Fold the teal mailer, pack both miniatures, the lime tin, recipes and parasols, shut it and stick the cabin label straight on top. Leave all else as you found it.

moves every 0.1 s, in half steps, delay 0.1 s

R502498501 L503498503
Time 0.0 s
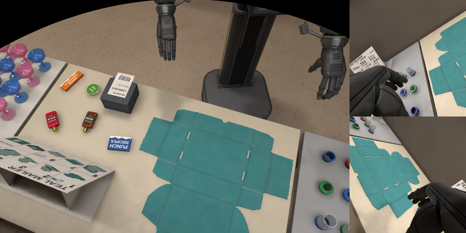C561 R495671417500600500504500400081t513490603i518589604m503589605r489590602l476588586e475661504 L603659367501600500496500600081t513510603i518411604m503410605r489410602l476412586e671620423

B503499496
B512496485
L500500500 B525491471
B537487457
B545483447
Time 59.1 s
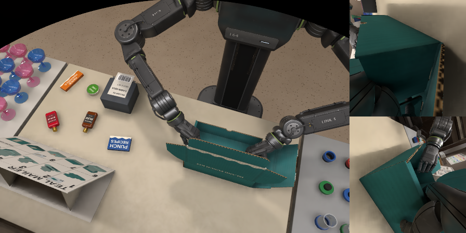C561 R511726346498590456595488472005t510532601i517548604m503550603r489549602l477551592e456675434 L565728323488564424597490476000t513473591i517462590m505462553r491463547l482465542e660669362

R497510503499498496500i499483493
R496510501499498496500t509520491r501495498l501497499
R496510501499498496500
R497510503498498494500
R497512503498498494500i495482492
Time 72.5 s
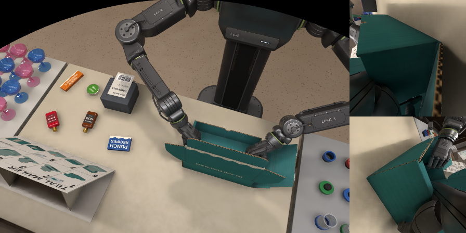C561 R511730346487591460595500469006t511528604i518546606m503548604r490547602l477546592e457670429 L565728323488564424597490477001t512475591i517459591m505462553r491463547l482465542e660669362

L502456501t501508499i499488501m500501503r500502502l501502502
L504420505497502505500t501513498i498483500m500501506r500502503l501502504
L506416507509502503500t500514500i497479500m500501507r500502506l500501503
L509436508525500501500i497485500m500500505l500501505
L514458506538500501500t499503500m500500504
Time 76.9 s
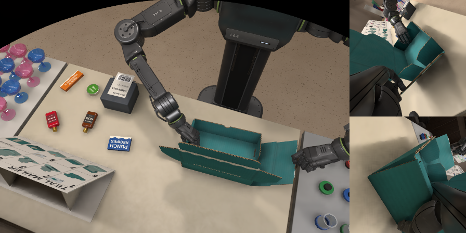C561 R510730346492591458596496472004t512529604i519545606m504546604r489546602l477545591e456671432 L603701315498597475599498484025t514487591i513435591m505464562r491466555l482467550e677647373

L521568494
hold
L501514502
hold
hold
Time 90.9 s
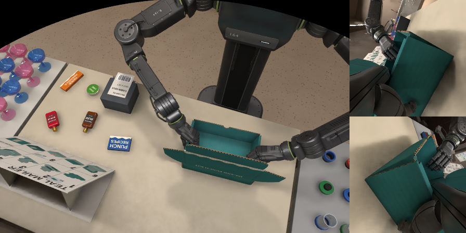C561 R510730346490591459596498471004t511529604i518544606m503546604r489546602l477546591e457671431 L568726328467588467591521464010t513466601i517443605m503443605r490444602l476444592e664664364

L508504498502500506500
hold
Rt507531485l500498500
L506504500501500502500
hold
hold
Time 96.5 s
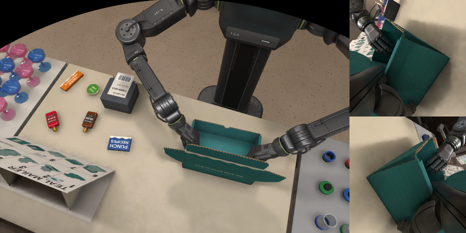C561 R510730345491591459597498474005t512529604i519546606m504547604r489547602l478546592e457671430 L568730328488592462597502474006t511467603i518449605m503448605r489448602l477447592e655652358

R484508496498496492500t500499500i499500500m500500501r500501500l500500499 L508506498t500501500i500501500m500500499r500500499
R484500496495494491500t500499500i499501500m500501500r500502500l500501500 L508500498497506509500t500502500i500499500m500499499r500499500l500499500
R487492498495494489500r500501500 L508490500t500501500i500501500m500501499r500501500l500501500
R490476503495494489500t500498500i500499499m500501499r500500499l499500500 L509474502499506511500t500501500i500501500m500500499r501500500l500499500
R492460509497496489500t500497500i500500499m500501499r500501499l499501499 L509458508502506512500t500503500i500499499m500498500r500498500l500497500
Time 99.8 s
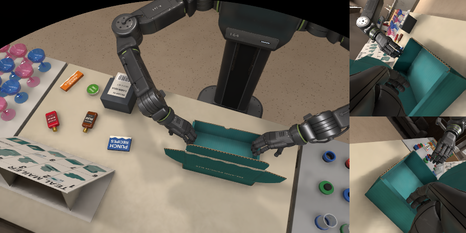C561 R503713350499599489596498474063t513502605i518579605m503576604r489577602l477578591e456663428 L572706331485595472596508474062t513497604i518423605m503423605r490423602l477422591e666645364

Ri500497501
Rm500499501
Ri500499500
hold
hold
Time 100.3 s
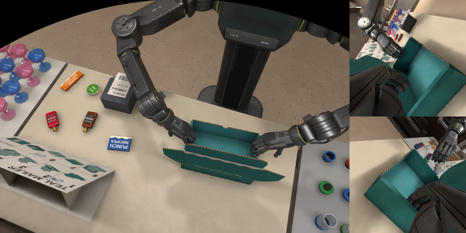C561 R502715350498599489597499474062t513502605i518576605m503577606r489577602l477578591e456664428 L572706331485595472596508474062t513497604i518423605m503423605r490423602l477422591e666645364

hold
R500484500
R499470502
R491466505
R483476507i500501500
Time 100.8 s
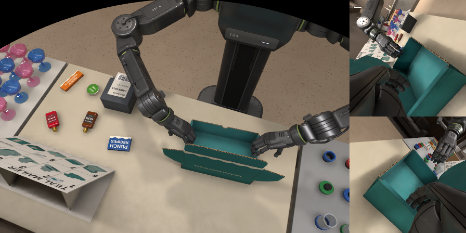C561 R502713350498599489597499474062t513502605i518576605m503576606r489577602l477578591e456662428 L572706331485595472596508474062t513497604i518423605m503423605r490423602l477422591e666645364

R485494507e497490503
R491508505e500500500
R497516503e503502495
R501518502
R501516502
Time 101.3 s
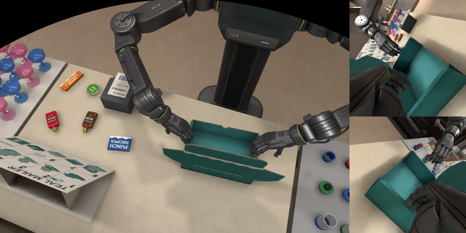C561 R500712351498599489597499474062t513502605i518577605m503576605r489577602l477578591e455662429 L572706331485595472596508474062t513497604i518423605m503423605r490423602l477422591e666645364

R501520502
hold
hold
Ri501500501
Rm501501501
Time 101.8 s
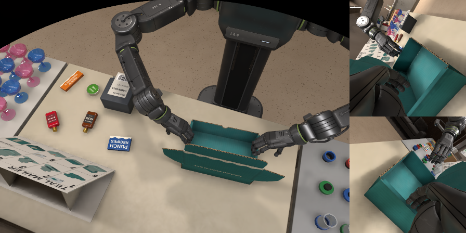C561 R500713351500599488596497474062t513502605i517577605m503576605r489577602l477578591e455662429 L572706332485595472596508474062t513497604i518423605m503423605r490423602l477422591e666645364

hold
hold
R495486504 L528476489
R487458506 L558456478500498500500
R462440513i501499500 L590454467500494500500
R437432525 L606466462500492500500
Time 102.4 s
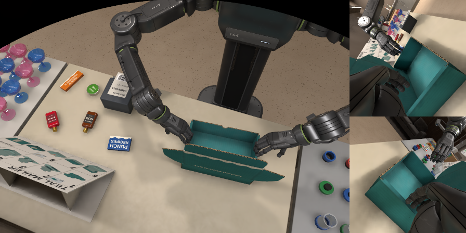C561 R499710351499599489597498474063t513502605i518577606m504577605r489577602l477578591e455660430 L577702329485595472596508475062t513497604i518423605m503423605r490423602l477422591e671645368

R410440535i500500499 L615480457498490501500
R393448541m499499500e480478544 L615488453500488500500
R385452541e482478543 L614492449500488500500
R387454540e484472543 L614494447499488498500
R419466531 L616494448499488498500e524504530
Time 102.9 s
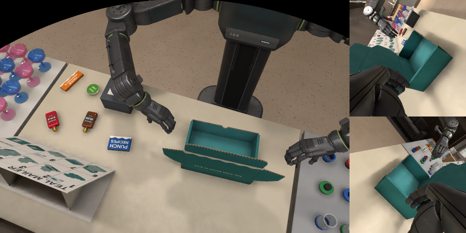C561 R480698358498599489597499474062t513502605i518576605m503576605r489577602l477578591e450656440 L600698319486595471598509482062t513497604i518423605m503423605r490423602l477422591e681649378

R455480518 L617494450499488498500
L617492450500490500500
L609494453500490500500
L579496466
L543498483
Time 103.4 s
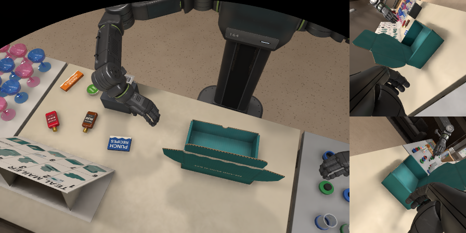C561 R472695360498599489597499474062t513502605i518576605m503576605r489577602l477578591e450654442 L623697309488595470599509489062t513497604i518423605m503423605r490423602l477422591e685650382

hold
hold
hold
hold
hold
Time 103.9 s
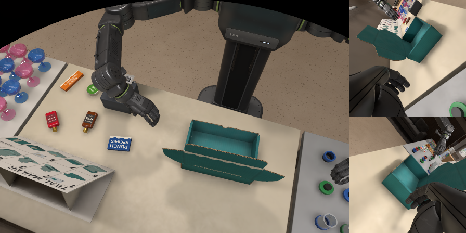C561 R472695360498599489597499474062t513502605i518576605m503576605r489577602l477578591e450654442 L627697307489595470599509490062t513497604i518423605m503423605r490423602l477422591e685650382

L501498502
hold
L501496502
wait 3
B500499500
B500491500
B501476501
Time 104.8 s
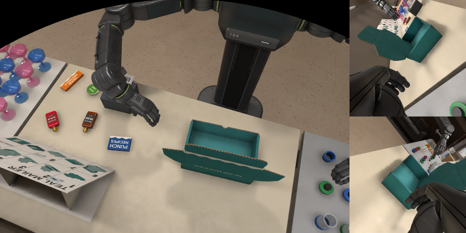C561 R472695360498599489597499474062t513502605i518576605m503576605r489577602l477578591e449654443 L626697307489595470599509490062t513497604i518423605m503423605r490423602l477422591e684650383

B501461502
B501450502
B501446501
B502449501
B502460501
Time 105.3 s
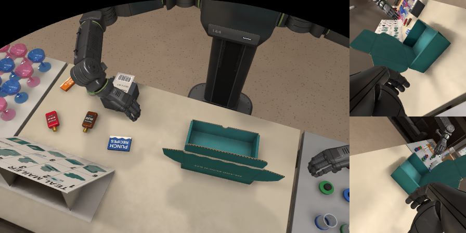C561 R449695368498599489597499474062t513502605i518576605m503576605r489577602l477578591e426654450 L604696315489595470599508490062t513497604i518423605m503423605r490423602l477422591e661650391

B501475501
hold
hold
hold
hold
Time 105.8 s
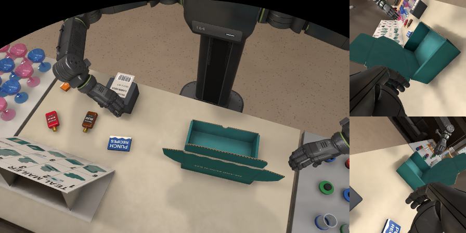C561 R443695369498599489597499475062t513502605i518576605m503576605r489577602l477578591e420654451 L598697317489595470599509491062t513497604i518423605m503423605r490423602l477422591e655650393

hold
hold
hold
hold
R473502535498504501500t500502500i499498501m500498500r500499500l500498501
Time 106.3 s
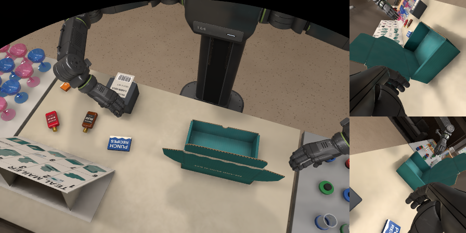C561 R442695370498599489597499475062t513502605i518576605m503576605r489577602l477578591e420654451 L597697317489595470599508491062t513497604i518423605m503423605r490423602l477422591e655650393

R441506568498510501500t500504501i499496501m500499500r500498500
R416508596498514501500t500509500i500494500m500498499
R406508605498516499500t500502500i500499500m500499500
R407508607498516499500t500505500i500499500m500498500
R408508605498514501500t500496500i500503500m501500500
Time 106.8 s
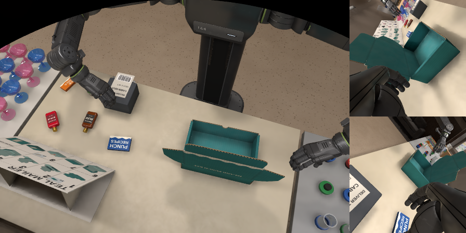C561 R429696384497599488594499467053t513508605i518572605m503574605r489576602l477576591e417654470 L597696318489595470599509491062t513497604i518423605m503423605r490423602l477422591e655650393

R408510605498514501500
R408508605498514501500m500501500
R406508605498516501500
R406508605498516501500
R408510605498516501500
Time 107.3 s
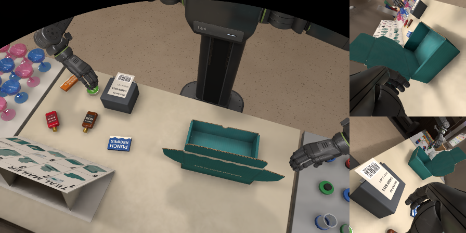C561 R410698405496599486590498457057t513505605i518574605m503575605r489576602l477576591e418653488 L597697317489595470599509491062t513497604i518423605m503423605r490423602l477422591e655650393

R410512604498516501500
R410524598498516501500
R411542587498516501500
R418570567499516502500
R428588545499516502500
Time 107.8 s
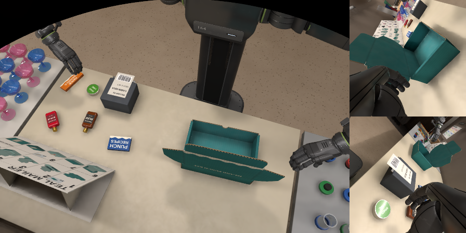C561 R391703425495599484585496447058t513505605i518574605m503575605r489576602l477576591e420652496 L597697318489595470599509491062t513497604i518423605m503423605r490423602l477422591e655650393

R453574525
R476544511
hold
hold
hold
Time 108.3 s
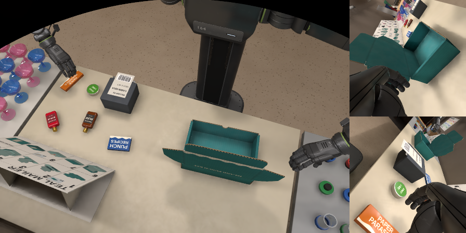C561 R384715429493598484582497443058t513505605i518574605m503575605r489576602l477576591e419653494 L597697317489595470599508491062t513497604i518423605m503423605r490423602l477422591e655650393

hold
hold
R500498500
hold
R502496499
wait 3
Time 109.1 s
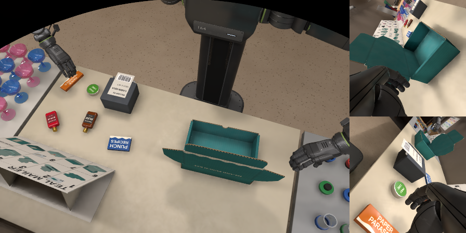C561 R384714428493598484582497443058t513505605i518574605m503575605r489576602l477576591e419653494 L597697318489595470599508491062t513497604i518423605m503423605r490423602l477422591e655650393

R496542501
R494582500
R491598498
R496584499
R498550501
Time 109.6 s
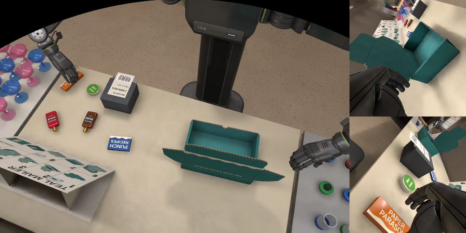C561 R382728428493599484582496443058t513505605i518574605m503575605r489576602l477576591e418657488 L597697317489595470599508491062t513497604i518423605m503423605r490423602l477422591e655650393

hold
hold
R502500501t500501500i500498500m500497500r500498500l500497500
Rt500503500i500495500m500495500r500496500l500495500
Rm500495500r500496500l500495500
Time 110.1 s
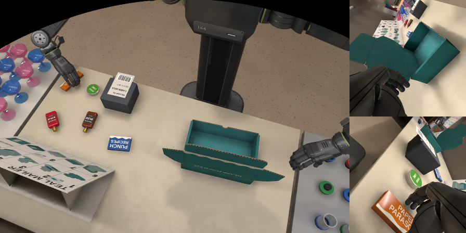C561 R382731428493598484582497442055t513505605i518573605m503572605r489574602l477573592e418658487 L597697318489595470599508491062t513497604i518423605m503423605r490423602l477422591e655650393

Rt500503500i500495500m500495500r500496500l500495500
Rt500503500i500495500m500495500r500495500l500494500
Rt500503500i500495500m500495500r500495500
Rt500503500i500495500m500495500r500495500l500495500
Rt500504500i500495500m500495500r500495500l500495500
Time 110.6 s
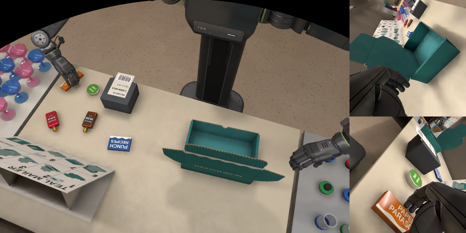C561 R382731428493598484582497443043t513510605i518565605m503565605r489567602l477565592e418658487 L597697318489595470599508491062t513497604i518423605m503423605r490423602l477422591e655650393

Ri500495500m500495500r500495500l500495500
Rt500504500i500495500m500495500r500494500l500495500
Rt500505500i500495500m500495500r500494500l500495500
Rt500505500i500495500m500495500r500494500l500495500
Rt500502500i500499500m500499500r500493500
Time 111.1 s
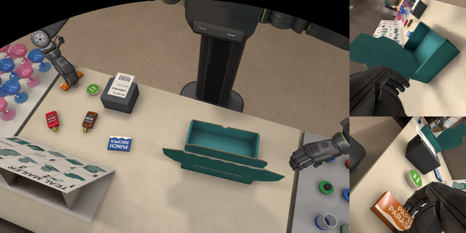C561 R382731428493598484582497443033t513513605i518559606m503559606r489558603l477557592e418658487 L597697317489595470599508491062t513497604i518423605m503423605r490423602l477422591e655650393

Rt500511498i500495499m500498499
Rt501520495i500491497m500496498
Rt502525493i500488496m500494497r500496499
Rt501523494r501495498
Rt501524494i499486497m501492498l500498500
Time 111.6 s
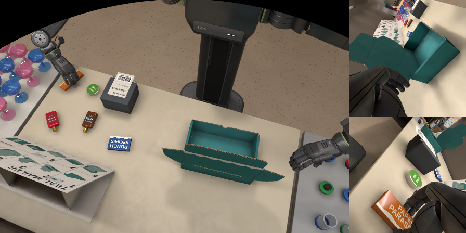C561 R382731428493598484582497443030t514515604i518558605m503558605r489556603l477556592e418658487 L597697317489595470599508491062t513497604i518423605m503423605r490423602l477422591e655650393

Ri499486496
R501486502t500524494r500498499
R501460502
R509430495
R527406486
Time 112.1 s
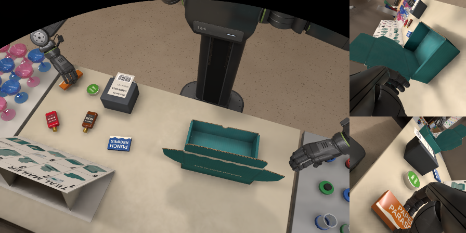C561 R382726428493598484582497443030t513515605i517558605m504558605r489555602l477554592e418657489 L597697317489595470599508491062t513497604i518423605m503423605r490423602l477422591e655650393

R552406465500496500500
R582424446504490499500
R602446430506486498500
R614460420506484498500
R618466419505484496500
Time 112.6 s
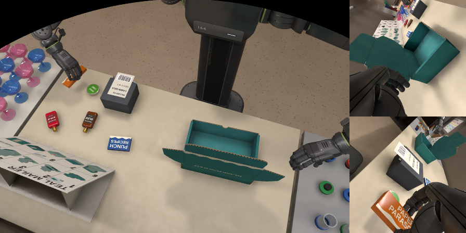C561 R398711417493599487585499448030t512515604i517558605m504558606r490553601l477554592e419653493 L597697317489595470599508491062t513497604i518423605m503423605r490423602l477422591e655650393

R619468418503484497500
R619468418505484496500
R619468418503486497500
R619470418505486496500
R619470418504486499500e491508423
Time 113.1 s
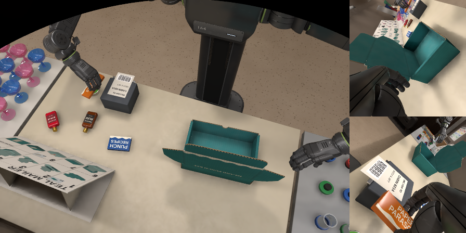C561 R422705400496599490590499457030t512515604i517558605m504558606r490553601l477554592e417655484 L597697317489595470599508491062t513497604i518423605m503423605r490423602l477422591e655650393

R619468418506484498500
R619468418504484499500
R619468418504486499500t503524494m499492497
R618468419504486499500
R618468421506486498500e518500386
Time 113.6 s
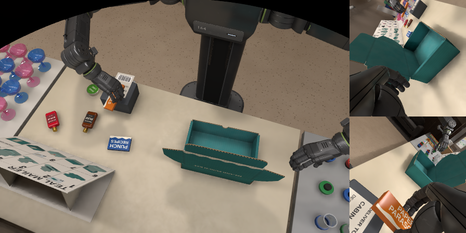C561 R446699383497600494594501467030t512515605i517558605m503558605r490553601l477554592e417657464 L597697317489595470599508491062t513497604i518423605m503423605r490423602l477422591e655649393

R620470420505484496500e526496384
R623476423503486497500
R627486428499490498500
R629496436496496499500
R633506441494498500500
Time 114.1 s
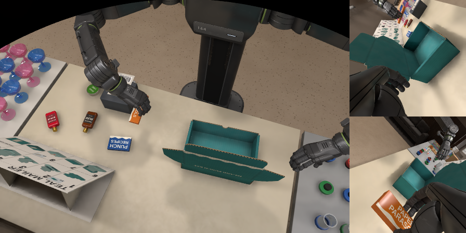C561 R471695367499600496597500475030t513515605i517558605m503558605r490553601l477554592e424657441 L598697317489595470599508491062t513497604i518423605m503423605r490423602l477422591e655650393

R634512445491500498500e549508414
R634516447489500499500e552504417
R634518447489500499500e562504414
R634518447489500499500e570506414
R634516447489500499500e577506416
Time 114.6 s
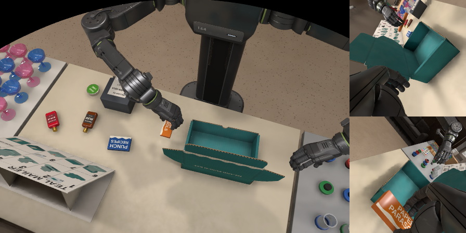C561 R502698354498600491597499476030t513515605i517558605m503558605r489553601l477554592e435658423 L598697317489595470599508491062t513497604i518423605m503423605r490423602l477422591e655650393

R634516447489500499500e583506421
R635516449489500499500e591506422
R635516449489500499500e599506426
R627530451491500498500e602516436
R616552455491500498500e599526447
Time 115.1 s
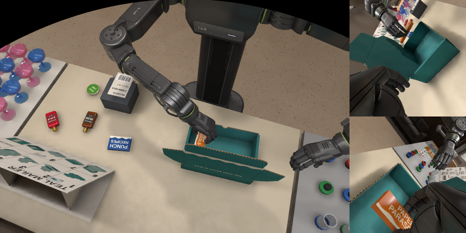C561 R527702343498599486597498476030t513515605i517558605m503558605r489553601l477554592e454659408 L598697317489595470599509491062t513497604i518423605m503423605r490423602l477422591e655650393

R588582465
R552612480
R523616493
R506598500
R499574502
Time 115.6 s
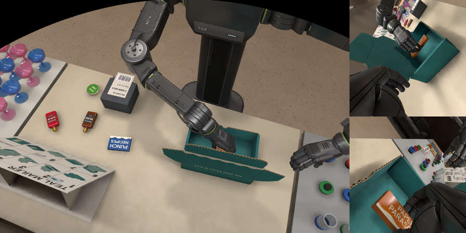C561 R539721338499599484597497476030t513515605i517558605m503558605r490553601l477554592e466669403 L598697317489595470599509491062t513497604i518423605m503423605r490423602l477422591e655650393

R497558503
R497544503t500512498i500493499m500496499
Rt499500500i500499500m500499500
Rt500499500i500501500m500501500r500501500l500501500
Rt500499500i500501500m500502500r500502500l500502500
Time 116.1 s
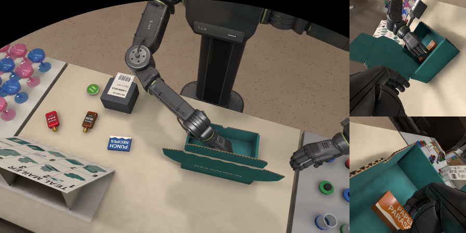C561 R539729338499599483597497476034t513513605i517559606m503559606r490553601l477554592e467674404 L598697317489595470599509491062t513497604i518423605m503423605r490423602l477422591e655650393

Rt500499500i500502500m500502500r500504500l500503500
Rt500498500i500503500m500503500r500504500l500504500
R499500502t500495500i500507500m500507500r500509501l500511500
Rt500498500r500511502l500511500
Rt500500499i500504500r500513502
Rt500502500m501501500l500505500
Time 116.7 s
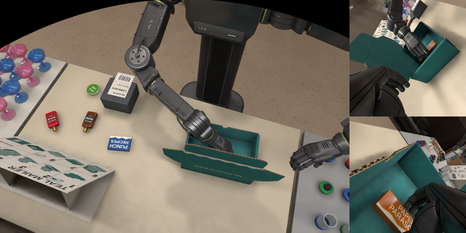C561 R538730338499599483597497476044t513511604i517567606m503567606r490567603l477567592e467674404 L598697317489595470599509491062t513497604i518423605m503423605r490423602l477422591e655650393

Rr500503500
Rr500499500
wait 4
R497498505
hold
hold
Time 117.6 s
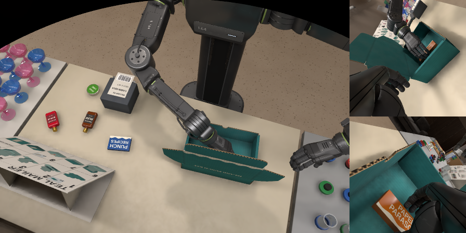C561 R538730339499599483597497476043t513512605i517567606m504567606r490567603l477569592e467674404 L598697317489595470599509491062t513497604i518423605m503423605r490423602l477422591e655650393

hold
R499498502
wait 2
R499474502
R499446502e492466494
R499410502
R495390504t500498500i500502500m500503500r500503500l499502500
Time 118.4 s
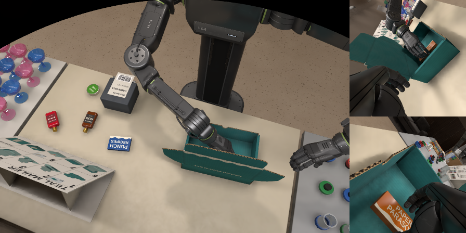C561 R538725339499599483597497476043t513512605i517567606m504567606r490567603l477569592e465670404 L598697317489595470599509491062t513497604i518423605m503423605r490423602l477422591e655650393

R476380509t500492500i500508500m500508500r500508500l499507499
R449386517504500499500t500489500i500512500m500512500r500512500l500510498
R414408528506500500500l500508498e433454527
R387434534510500499500m500505499e422464538
R372454539513500500500
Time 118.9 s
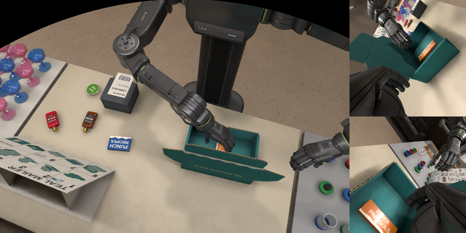C561 R527702342499599485597497476065t513501605i517579606m503578606r490579603l477579590e454659407 L598697317489595470599509491062t513497604i518423605m503423605r490423602l477422591e655650393

R363464539515500500500
R362466542515500500500
R362470542515500500500
R362478542
R361490544504500501500e434500572
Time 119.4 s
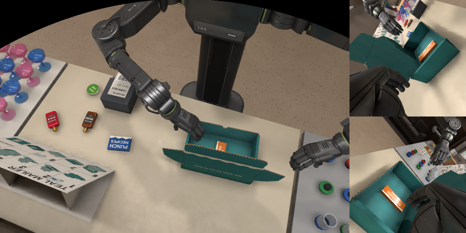C561 R502696349499600493597499475066t513500605i517579606m503579605r490579603l477580590e439658419 L598697317489595470599509491062t513497604i518423605m503423605r490423602l477422591e655650393

R359506547495500504500e432500581
R361518550487500504500
R363528550483498505500
R363532552480498504500
R364534549480498504500
